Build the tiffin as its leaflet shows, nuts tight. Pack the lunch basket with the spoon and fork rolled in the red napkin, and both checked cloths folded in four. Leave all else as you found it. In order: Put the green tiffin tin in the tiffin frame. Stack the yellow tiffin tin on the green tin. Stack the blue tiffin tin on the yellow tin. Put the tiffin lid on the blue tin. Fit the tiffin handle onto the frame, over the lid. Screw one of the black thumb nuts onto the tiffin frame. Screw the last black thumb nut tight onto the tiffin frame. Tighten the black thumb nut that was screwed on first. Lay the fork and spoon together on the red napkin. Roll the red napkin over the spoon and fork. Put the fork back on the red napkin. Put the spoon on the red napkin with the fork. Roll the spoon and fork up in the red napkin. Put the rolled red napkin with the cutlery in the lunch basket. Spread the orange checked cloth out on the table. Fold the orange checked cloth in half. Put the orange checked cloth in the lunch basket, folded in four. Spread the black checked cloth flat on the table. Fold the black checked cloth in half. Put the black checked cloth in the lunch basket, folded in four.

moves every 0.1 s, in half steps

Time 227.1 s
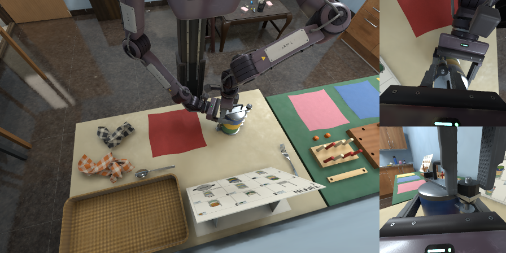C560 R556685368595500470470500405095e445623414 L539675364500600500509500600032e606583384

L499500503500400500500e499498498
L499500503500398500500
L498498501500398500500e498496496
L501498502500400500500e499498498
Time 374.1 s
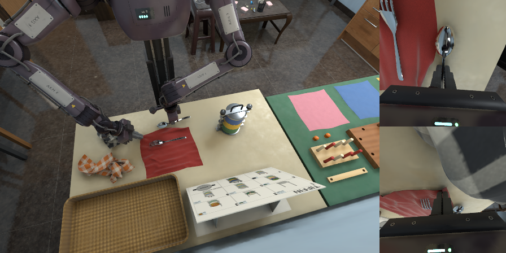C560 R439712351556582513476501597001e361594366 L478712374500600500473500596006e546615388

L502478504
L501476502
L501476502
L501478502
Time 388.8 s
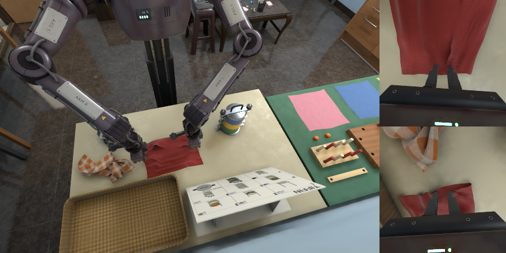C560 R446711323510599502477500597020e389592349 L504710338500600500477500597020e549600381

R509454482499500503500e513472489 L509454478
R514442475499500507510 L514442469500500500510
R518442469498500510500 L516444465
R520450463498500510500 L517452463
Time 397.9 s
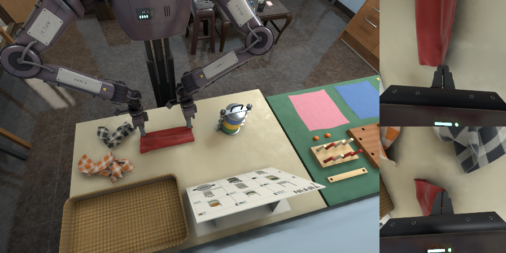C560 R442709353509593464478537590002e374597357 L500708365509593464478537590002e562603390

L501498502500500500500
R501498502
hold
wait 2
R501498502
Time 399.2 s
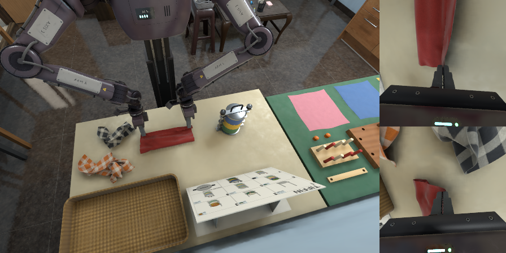C560 R442710353509593464478537590002e374597357 L500709365509593464478537590002e561603390

R499512503 L501514502
R501510502500500500510 L500510500500500500510
R500506504 L499506503
R499502507500500500518 L499502507500500500518
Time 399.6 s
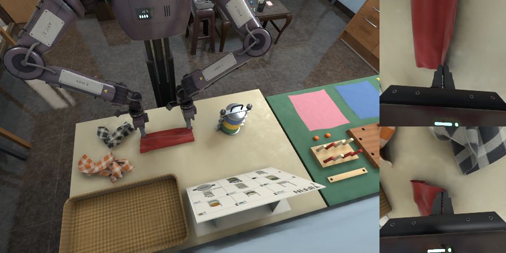C560 R442712353509593464478537590002e375598357 L500712365509593464479537590002e560604390

R499498512503500501500 L498498510503500501500
R498498514508500503500 L498498514507500501500
R496500515513500503500 L497500517513500503500
R495502518515500504500 L495502518516500505500
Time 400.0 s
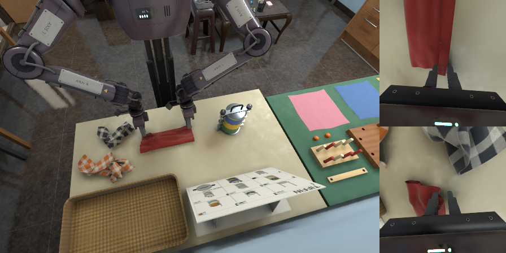C560 R441712356507595470478530593020e375598357 L499712368507595471478530593020e561605390

R496502520521500505500 L495500518521500505500
R496500520525500506500 L497500521525500506500
R495500521525500506500 L497502521525498506500
R495500522523500506500 L495502522522498505500
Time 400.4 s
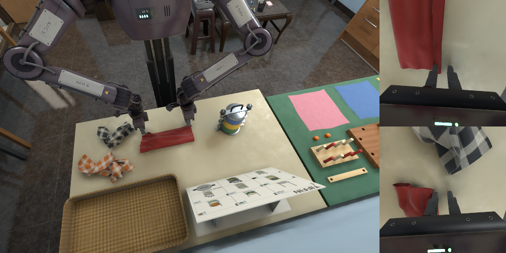C560 R440712360503599488477512596020e376598357 L498712372503599488476512596020e561605391

R496500520521500507500 L495500521521500505500e494496492
R496498520521500505500 L496498520521500505500
R495494518513500503500 L497494517513500503500
R498486514504500500510 L495486513503500501510
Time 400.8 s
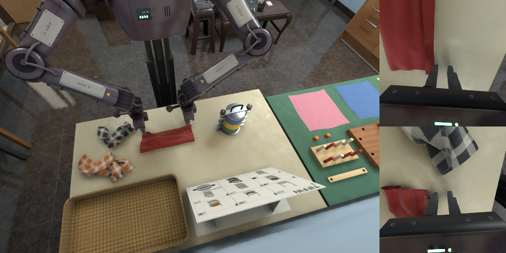C560 R439711364500600500477500597020e378599356 L497712376500600500476500597020e560605390

R499472512500500500500 L498472510
R499456503498500501525 L502456504500500500525
R505440487 L505440487
R509428469500500500519 L508428467500500500529
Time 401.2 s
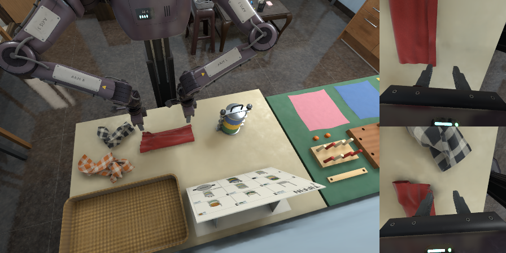C560 R440700362500600500476501597051e376594355 L498700374500600500476500597051e563601389

R512426452 L512426452
R515432439500500500505 L516432441500500500506e504454485
R517446431 L517448431
R518462433 L517462431
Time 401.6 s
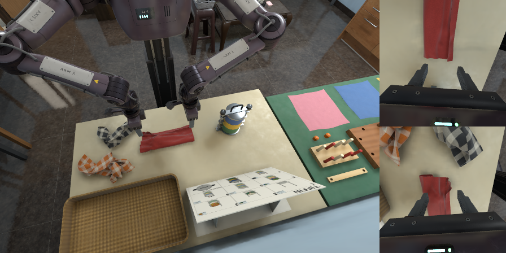C560 R443687348501600500477500597064e376586353 L501687360500600500476500597065e564591387

R511480459 L512480461
L504492489
R500498504
hold
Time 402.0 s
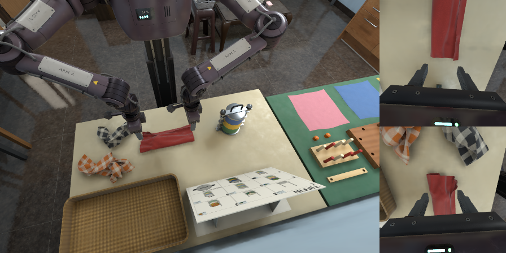C560 R444686345500600500477500597064e377585352 L502686356500600500476500597065e564590386

hold
hold
R500502500 L500502500
L501502502
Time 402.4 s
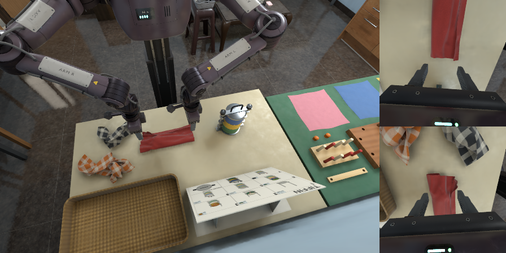C560 R444686344500600500477500597064e377585352 L502686356500600500476500597065e564590386

hold
hold
hold
hold
R502520495500500500508 L488518495
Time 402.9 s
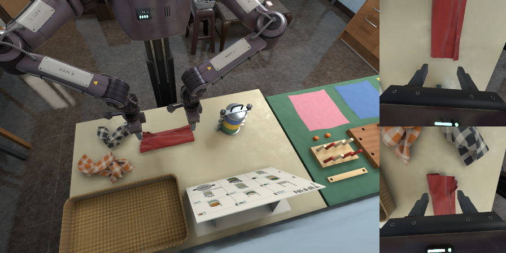C560 R444686344500600500477501597064e377585352 L502686356500600500476500597065e564590386

R502542490 L477536489
R503550487 L471542487
R503548487500500500500 L473540486
R501546488 L474540488
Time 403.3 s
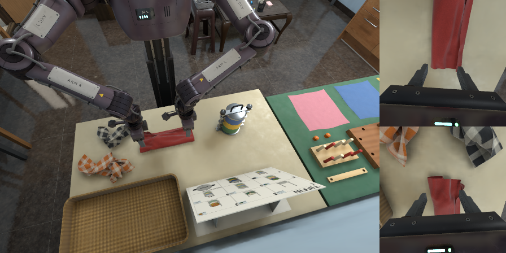C560 R444698341500600500477500597072e381590352 L496696352500600500476500597065e557595383

R502546490 L474540488
R503542492 L474540488
R502538495 L477540489
R502534499 L486538494
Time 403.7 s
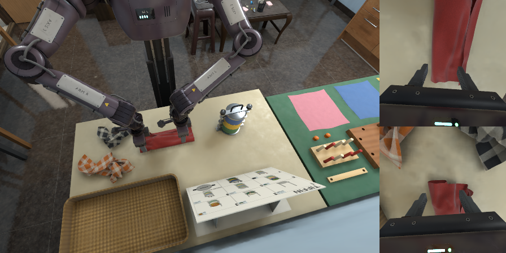C560 R444707339500600500477500597072e384595351 L490705350500600500476500597065e549601381

R501530502 L497534499e480512496
R499526503 L501532502
R501520502 L501530502
R501514502 L502522504
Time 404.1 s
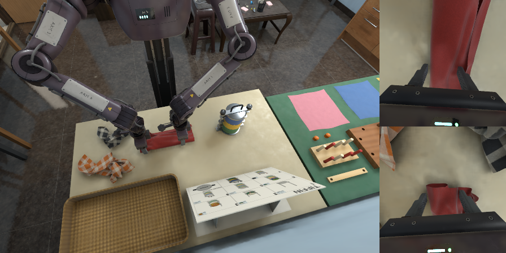C560 R444713339500600500477500597072e386598352 L490713349500600500476500597065e545604381

R502510504 L501512502
R501508502 L501508502
R501506502 L501508502
R501502502
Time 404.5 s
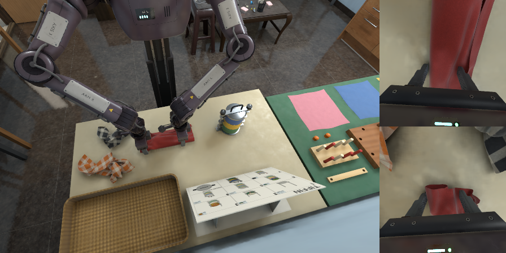C560 R444715339500600500477500597072e387599352 L490715349500600500476500597065e544605381

hold
hold
hold
R501500502500500500487 L501500502500502500494
hold
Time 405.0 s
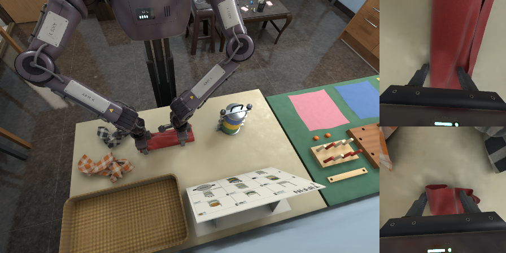C560 R444715339500600501476499597071e387599352 L490715349500600501477499597065e544605381

hold
hold
hold
hold
R500500500498500501490 L501500502500500500490
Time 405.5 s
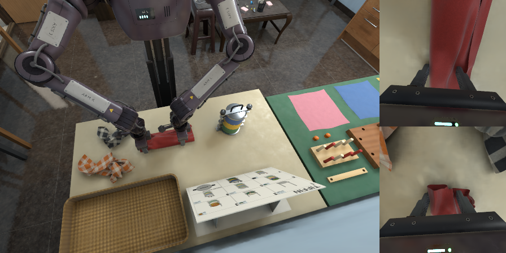C560 R444715339500600501476499597052e387599352 L490715349500600501477499597052e544605381

R500500500498500501490 L501500502500500500490
R501500502500500500503 L501500502498500501503
hold
hold
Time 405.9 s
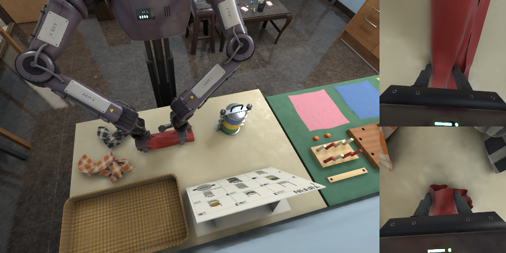C560 R444715339500600501476499597052e387599352 L490715349500600500477500597051e544605381

R501500502498500501495 L501500502499500498495
hold
L501500502500500500500
hold
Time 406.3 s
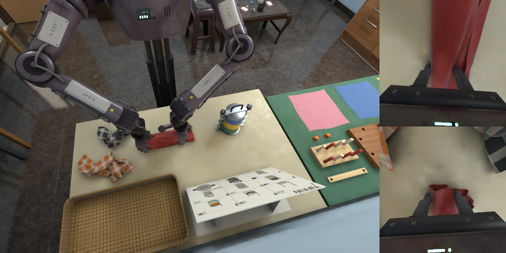C560 R444715339499600500476499597047e387599352 L490715349500600500477500597051e544605381

R501500502499500498490 L501500502500500500490
hold
R500500500500500500503 L501500502498500501503
R500500500500500500495 L501500502498500501495
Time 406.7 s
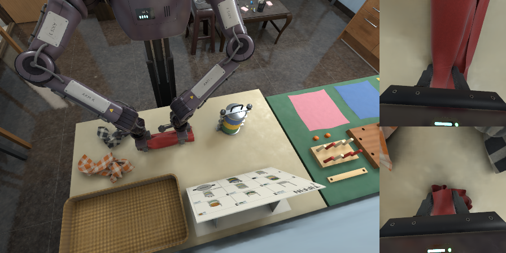C560 R444715339500600501476499597042e387599352 L490715349500600500477500597042e544605381

hold
R501500502498500501495
hold
hold
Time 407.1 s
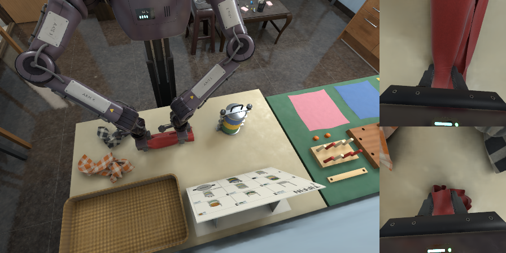C560 R444715339499600500476500597037e387599352 L490715349500600500477500597037e544605381

hold
R501500502500500500492 L501500502500500500492
hold
hold
hold
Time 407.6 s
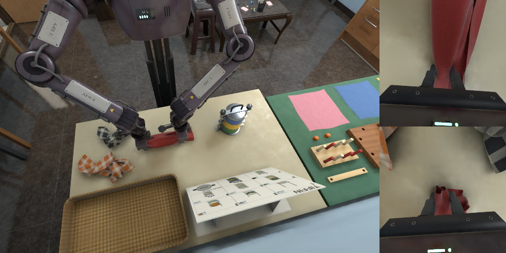C560 R444715339499600501476499597029e387599352 L490715349500600500477500597029e544605381

R500500500499500498493 L501500502500500500493
hold
hold
hold
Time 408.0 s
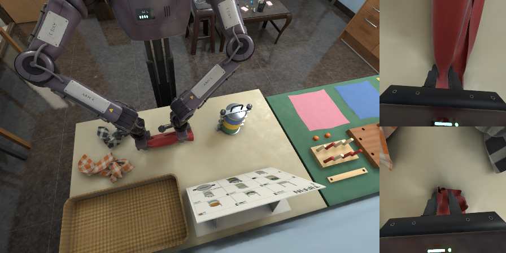C560 R445715339500600501476500597022e387599352 L490715349500600501477499597023e544605381

R499500503498502501493 L501500502500500500493
hold
R499500503500500500500
hold
hold
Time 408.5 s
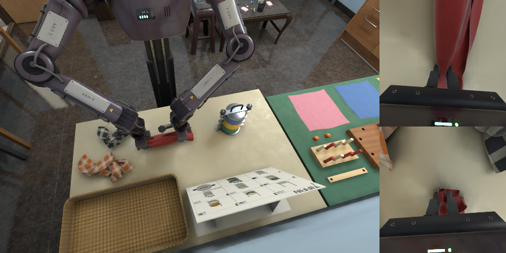C560 R445715339500600500476500597015e387599352 L490715349500600501477499597016e544605381

R498500501500500500492 L501500502497500499492
hold
L504500503500500500500
hold
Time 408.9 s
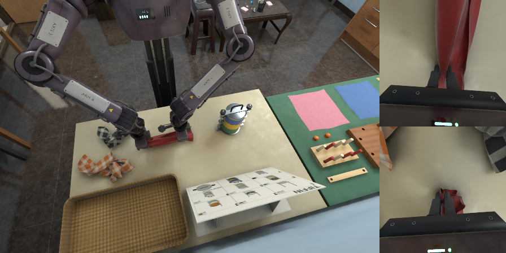C560 R445715339500600500476500597006e387599352 L490715349500600500477500597014e544605381

hold
L501500502
hold
hold
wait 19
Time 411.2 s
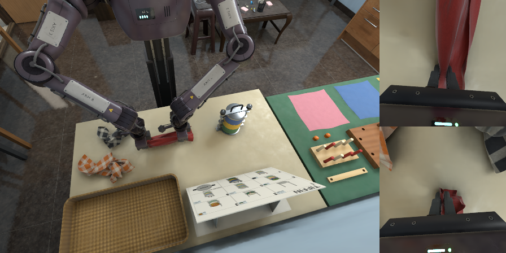C560 R445714339501600500476500597006e387599352 L490715349500600500477500597014e544605381

hold
hold
hold
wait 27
R499492503 L501492502
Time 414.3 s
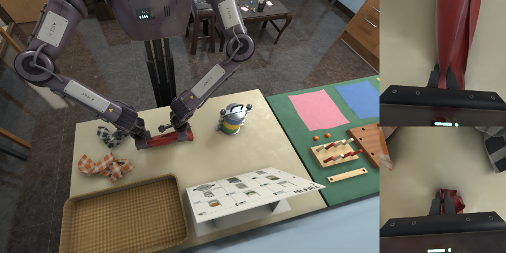C560 R445714339501600500476500597006e387599352 L490715349500600500477500597014e544605381

R501484502 L501484502
R500480500498500501495e504486494 L501480502
R500478500 L502478504
R501478502 L502478504
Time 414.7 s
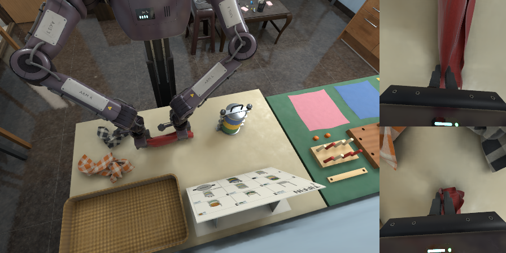C560 R444711339500600500476500597006e386596351 L490711349500600500477500597009e546603381

R501480502 L501480502500498500495
R501480502501500502500 L501480502500498500495
R501480502 L501480502500500500495
R501486502
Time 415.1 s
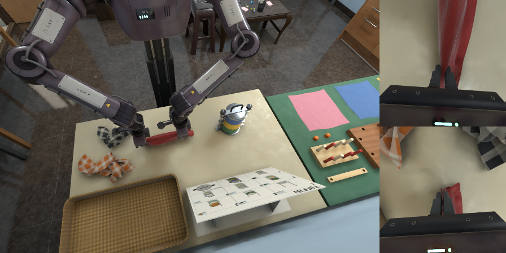C560 R445707339500600500476500597004e385594351 L490707349500600500477500597008e547601381

L502496504
hold
hold
hold
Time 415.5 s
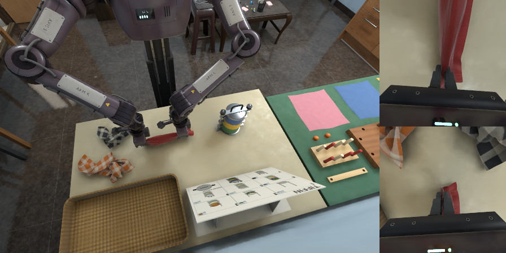C560 R444706339499600500476500597004e385594351 L490706349500600500477500597007e547601381

hold
hold
hold
L502496504
R500496504
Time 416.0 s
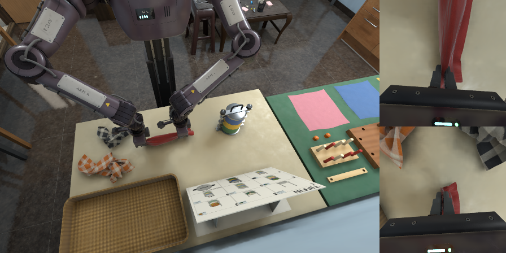C560 R444706339499600500476500597004e385594351 L490706350500600500477500597007e548601381

hold
R501498502
hold
hold
R499490494 L500490496
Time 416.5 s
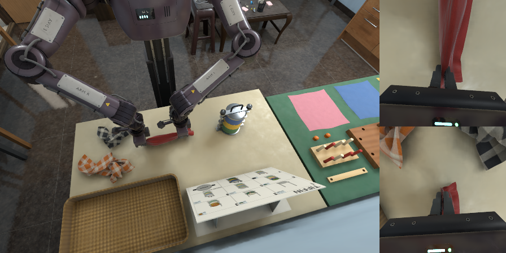C560 R444706339499600500476500597004e385594351 L490706350500600500477500597007e548601381

R500482487 L501482488
R501478484 L501478484
R499478485 L499480485
R499478485 L502478486
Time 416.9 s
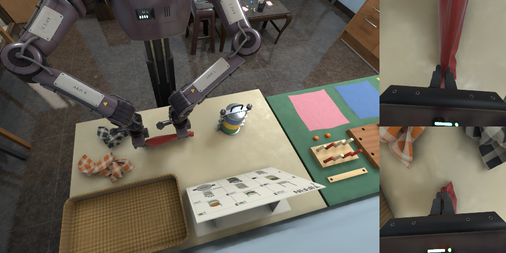C560 R444702335499600500476500597004e384592350 L490702346500600500477500597007e547599380

R502478486 L502478486
R501478484 L502480486
R499480485 L501480488
R501488493 L501486493
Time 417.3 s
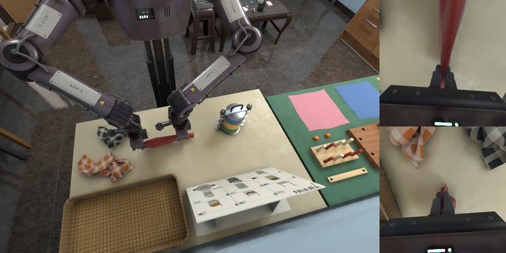C560 R444698332500600500476500597004e384589350 L490698343500600500477500597007e547597379

hold
R501498502
hold
hold
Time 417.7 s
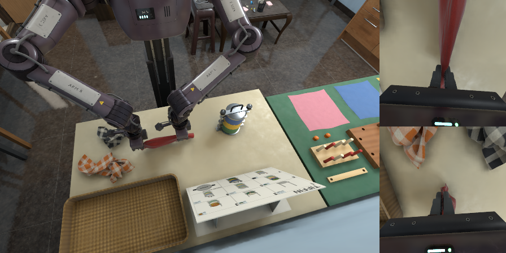C560 R444697331499600500476500597004e384589350 L490697342500600500477500597007e546597378

hold
hold
hold
hold
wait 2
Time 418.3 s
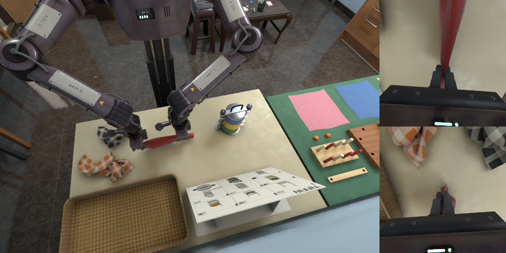C560 R444697331499600500476500597004e384589350 L490697342500600500477500597007e546597379

R497480499 L497480499
R494462496 L496462496
R493454495 L496456496e497474490
R493456495 L494456496
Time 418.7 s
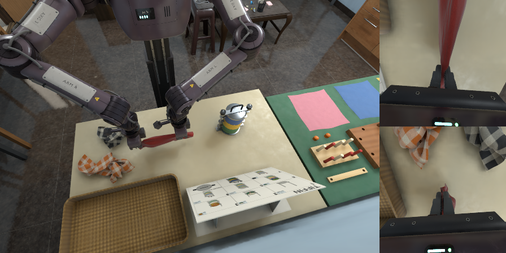C560 R443691330500600500476500597004e382586350 L489691341500600500477500597007e547593377

R493456495 L494456496
R493456495 L493456495
R493456495 L493456495e490468489
R494460496 L496460496e489460487
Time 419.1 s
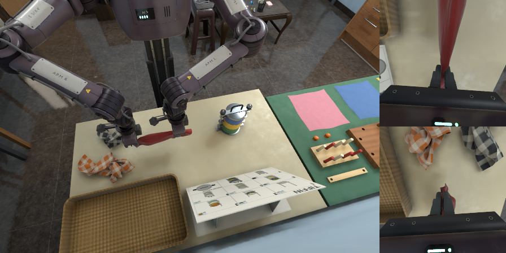C560 R442682328500600500476500597004e379581351 L487682339500600500477500597007e546587376

R497474499 L499476498e491474491
hold
L502498504
hold
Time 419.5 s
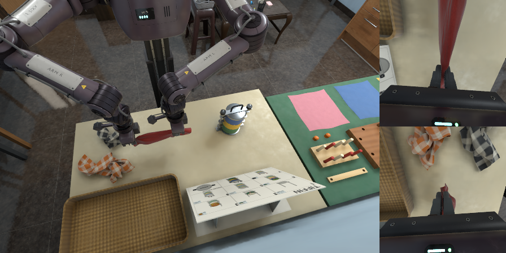C560 R441679328500600500476500597004e378580351 L487679339500600500477500597007e546584375

hold
hold
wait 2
B505496500
B513490500
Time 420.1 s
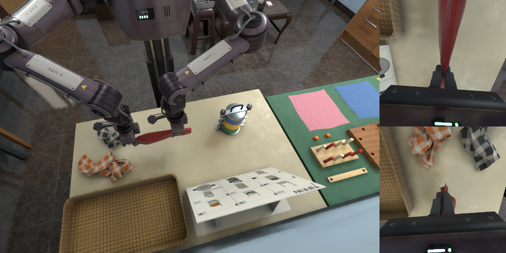C560 R441678328499600500476500597004e378580350 L487678338500600500477500597007e545584374

B522483500
B530477500
B536472499
R496500497499500498500 B540469499
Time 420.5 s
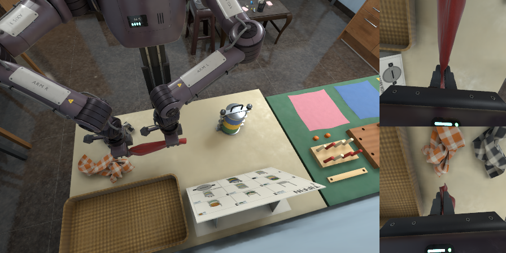C560 R435679313499600500477500597004e372580336 L480679324500600500477500597007e539584360

B541468500
B540469500
B537471500
B533474500
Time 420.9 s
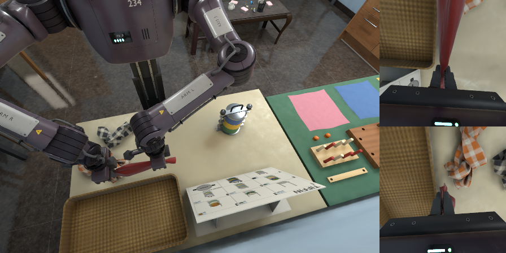C560 R425679292500600500477500597004e361580315 L470679303500600500477500597007e530584339

B527479500
B519486499
B510493500
hold
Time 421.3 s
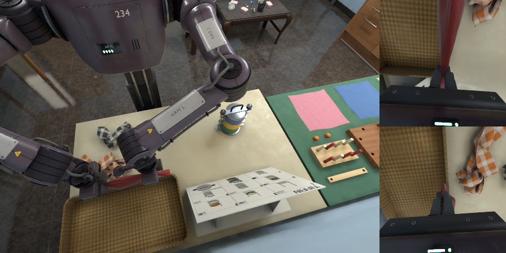C560 R420679281500600500477500597004e357580305 L466679292500600501477499597007e525584329

hold
hold
hold
R496502497
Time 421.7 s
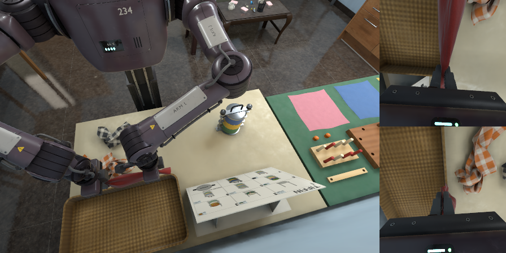C560 R421678283500600499477501597004e357580305 L466678294500600500477500597007e525584329

hold
hold
hold
hold
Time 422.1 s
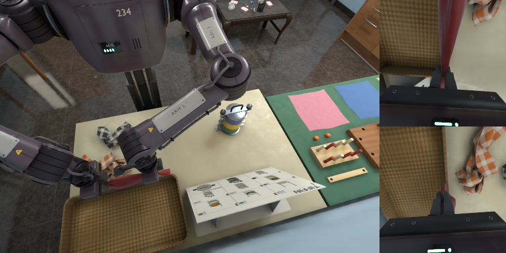C560 R420679282500600500477500597004e357580305 L466679293500600500477500597007e525584329

hold
hold
hold
R502494481 L502494481
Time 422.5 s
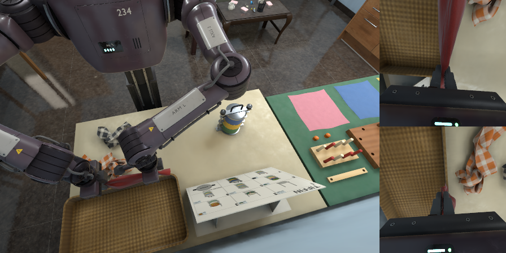C560 R420679282500600500477500597004e357580305 L466679293500600500477500597007e525584329

R504490462 L504490462
R504488454 L505488455
R504490454 L504490454
R505488455 L503490456e465484488
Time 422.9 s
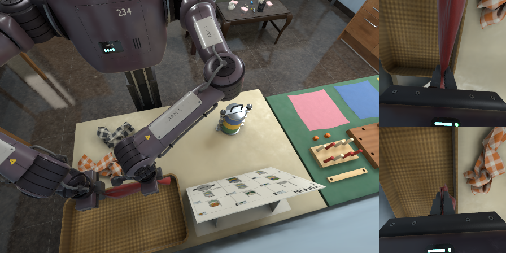C560 R421677272500600500477500597004e361579303 L467677283500600500477500597007e520583327

R503488456 L504488458e463474489
R503488456 L505486455
R504488454 L503488456
R504488454 L505488455
